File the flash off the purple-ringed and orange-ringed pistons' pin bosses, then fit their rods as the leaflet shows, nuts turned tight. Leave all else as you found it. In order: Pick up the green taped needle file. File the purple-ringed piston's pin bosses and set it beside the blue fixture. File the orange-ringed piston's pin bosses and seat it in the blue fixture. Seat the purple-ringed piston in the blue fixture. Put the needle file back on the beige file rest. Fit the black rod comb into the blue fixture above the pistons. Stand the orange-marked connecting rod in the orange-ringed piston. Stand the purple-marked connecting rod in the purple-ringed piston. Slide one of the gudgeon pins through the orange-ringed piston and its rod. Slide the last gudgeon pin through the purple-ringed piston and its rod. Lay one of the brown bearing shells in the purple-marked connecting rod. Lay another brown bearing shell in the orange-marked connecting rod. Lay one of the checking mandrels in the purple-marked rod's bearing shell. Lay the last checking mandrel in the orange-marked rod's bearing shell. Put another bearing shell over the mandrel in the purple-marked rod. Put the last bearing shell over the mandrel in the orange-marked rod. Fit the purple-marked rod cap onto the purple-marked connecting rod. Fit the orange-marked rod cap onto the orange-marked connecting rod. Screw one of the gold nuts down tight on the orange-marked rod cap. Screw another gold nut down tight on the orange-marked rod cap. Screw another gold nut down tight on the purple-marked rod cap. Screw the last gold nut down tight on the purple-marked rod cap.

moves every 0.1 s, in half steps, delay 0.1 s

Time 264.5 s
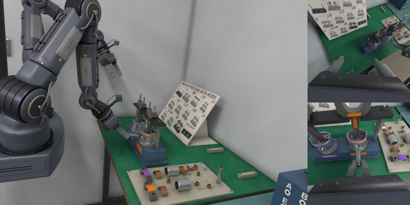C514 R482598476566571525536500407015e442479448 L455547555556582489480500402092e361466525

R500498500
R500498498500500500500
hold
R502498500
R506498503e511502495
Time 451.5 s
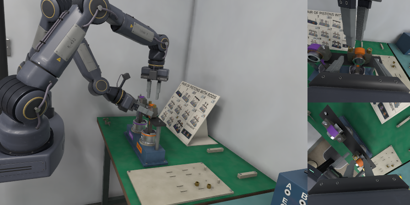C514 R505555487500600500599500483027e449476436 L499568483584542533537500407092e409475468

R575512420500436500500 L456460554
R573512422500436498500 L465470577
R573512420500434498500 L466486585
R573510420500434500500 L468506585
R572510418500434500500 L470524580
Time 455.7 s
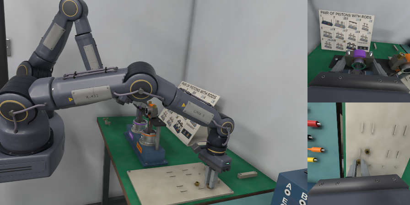C514 R562615429500600500449500586012e492524409 L493571517584542533537500407074e416473493

R486410516500458500500
R483408522500442500500
R479412523500436500500
R477416523500436502500
R477416525498434502500
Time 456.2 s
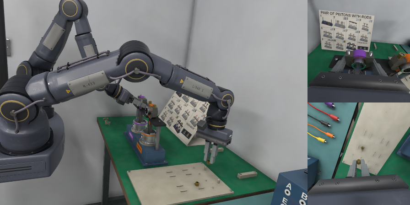C514 R558592433501600500419500559012e487510407 L493571517584542533537500407074e416473493

R474422532498434500500
R469430538500434500500
R461442545500432500500
R456454550500434500500e484474500
R449462561500434500500
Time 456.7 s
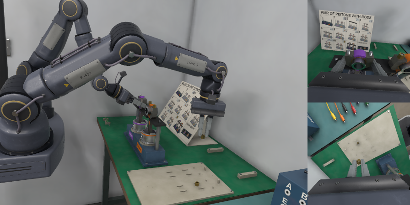C514 R551573442500600500400500500012e482499408 L493571517584542533537500407074e416473493

R446470565500434500500
R442476568500434500500
R442478568500434500500
R442478570500434500500
R440478570500434502500
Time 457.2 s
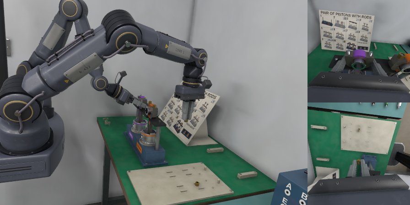C514 R537565459501600500419500441012e477492410 L493571517584542533537500407074e416473493

R442478568500434502500
R442478568500434500500
R442478568500436500500
R442478570500434500500
R442478570500434500500
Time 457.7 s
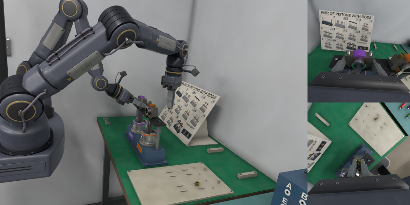C514 R521559478500600500470500405012e474490416 L493571517584542533537500407074e416473493

R442478570500434500500
R442478568500434500500
R442478568502434500500
R444478566502436500500
R442478568500434500500
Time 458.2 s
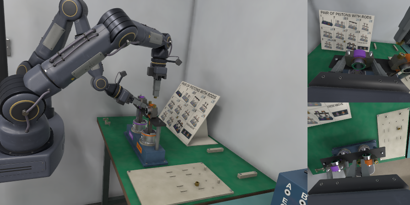C514 R506554497500600500532500405012e472491426 L493571517584542533537500407074e416473493

R451488559500444500500
R463506543500460500500
R479514523500476500500
R489508509
hold
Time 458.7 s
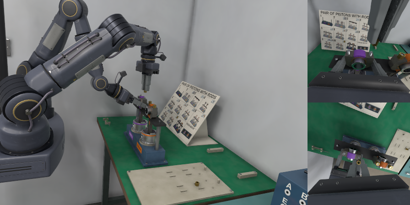C514 R495553510500600500570500429012e470493436 L493571517584542533537500407074e416473493

hold
hold
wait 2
R500498496
hold
R500500498
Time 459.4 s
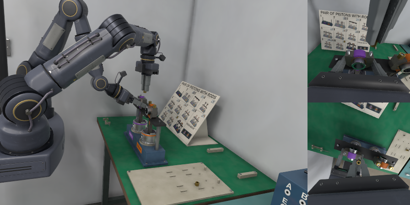C514 R494553510500600500570500429012e470493436 L493571517584542533537500407074e416473493

hold
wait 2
R498502498
R496506499500498500500
R496508499
R498508498
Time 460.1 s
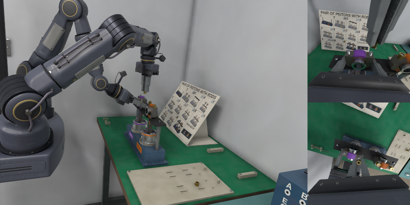C514 R494554510500600500571500429012e470493435 L493571517584542533537500407074e416473493

R498510498
R498510500
R498508500
R498508498
R498510498
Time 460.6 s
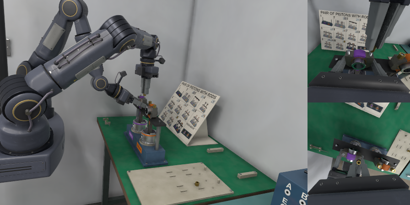C514 R494557510500600500571500429012e471494435 L493571517584542533537500407074e416473493

R498508500
R498508500
R498508498
hold
R498500498
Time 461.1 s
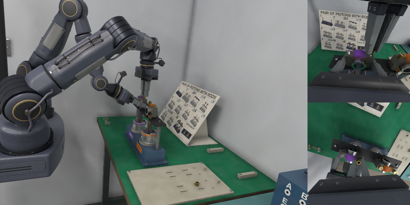C514 R494559510500600500571500429012e472495435 L493571517584542533537500407074e416473493

hold
hold
R498500498500548500500
R498500498500596500500
R498500498500610500500e491494507
R498500498500612500500
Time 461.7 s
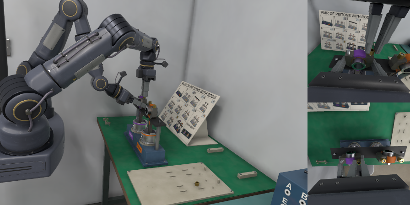C514 R494559510500600500532500405012e470493435 L493571517584542533537500407074e416473493

R498500498500614500500
R498500498498612500500
R498502498498614500500
R498500498500614500500
R498500498500612500500
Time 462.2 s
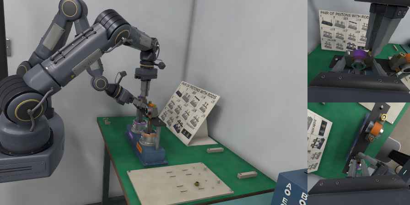C514 R494559510500600500432500426012e466490437 L493571517584542533537500407074e416473493

R498500498498614500500
R498500498498612500500
R498500498500614500500
R498500498500612500500
R498502498500610500500
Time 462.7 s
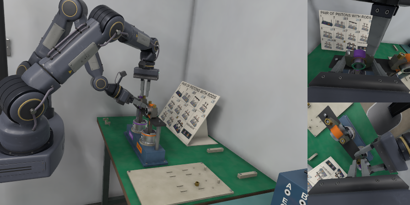C514 R494559510500600500403500525012e461487440 L493571517584542533537500407074e416473493

R498502498500610500500
R498502498500612500500
R498502498498614500500
R498502498498614500500
R498502498500610500500
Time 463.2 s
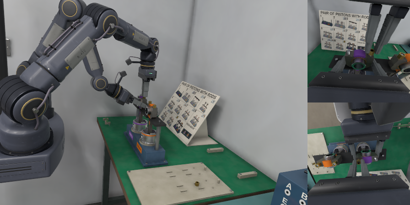C514 R494560510500600500474500597012e455485444 L493571517584542533537500407074e416473493

R498500498500614500500
R498500498500612500500
R498502498500610500500
R498502498500614500500
R498502498498608500510
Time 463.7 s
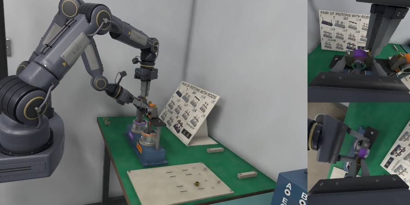C514 R494560510500600501572500570012e449483448 L493571517584542533537500407074e416473493

R498500498498578500508
R498500498500542500500
R498500498500518500500
hold
hold
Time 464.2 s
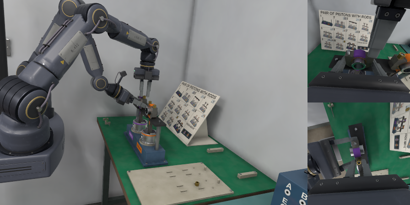C514 R494560510499600500597500526020e446483451 L493571517584542533537500407074e416473493

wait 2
R498500500500452500500
R498500500500406500500
R500498498500390500500
R500498498500388500500
R498498500502388500500
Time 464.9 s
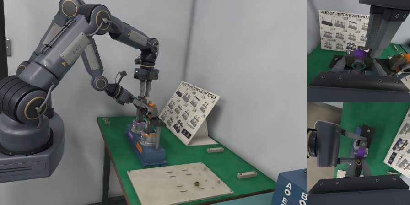C514 R494560510500600500568501573020e449484449 L493571517584542533537500407074e416473493

R498498500502388500500
R498500498500388500500
R498500498500386500500
R498498500500388500500
R498498500500386500500
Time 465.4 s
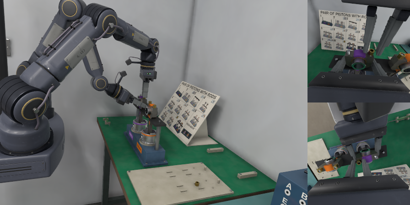C514 R494560510500600500468500595020e455485444 L493571517584542533537500407074e415473493

R498500498500390500500
R500500498500390500500
R498500498500388500500
R498500500500388500500
R498498500500388500500
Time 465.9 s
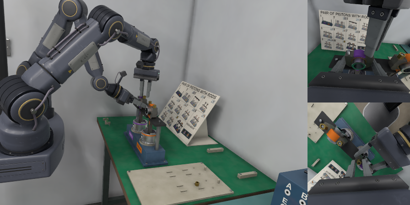C514 R494560510499600500401500517020e460487441 L493571517584542533537500407074e415473493

R498498500500386500500e527516487
R498498498502388500500
R500500498502388500500
R498500500500388498500
R498500500500386498500
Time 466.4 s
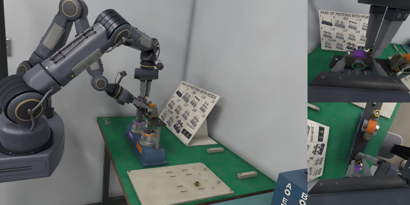C514 R495560510500600500437500422020e466490437 L493571517584542533537500407074e416473493

R498500498500388500500
R498498498500388500500
R498498500500388500500
R498500500500396500480
R500500498500422500500
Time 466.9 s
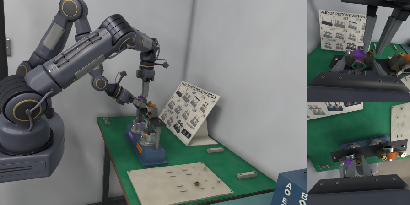C514 R494560510500600500538500407020e471494436 L493571517584542533537500407074e416473493

R498498498500456500500
R498498500500482500500
hold
hold
hold
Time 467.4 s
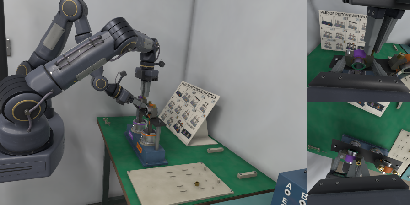C514 R495560510500600500571500429012e472496435 L493571517584542533537500407074e416473493

hold
R498500498500548500500
R498500498500596500500
R498500498500612500500
R498500500500610500500
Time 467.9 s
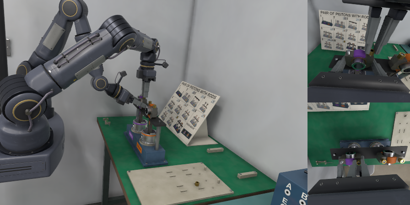C514 R495560510500600500531500405012e471494436 L493571517584542533537500407074e416473493

R498500500500610500500
R498500500500612500500
R498500500500614500500
R498500500498616500500e487494512
R498500500498614500500
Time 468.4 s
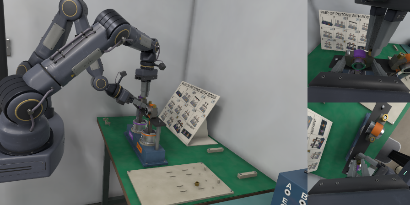C514 R495560510500600500433500426012e466490438 L493571517584542533537500407074e416473493

R498500500500614500500
R498500500500614500500
R498500502500612500500
R498500502500612498500
R498500502500614498500
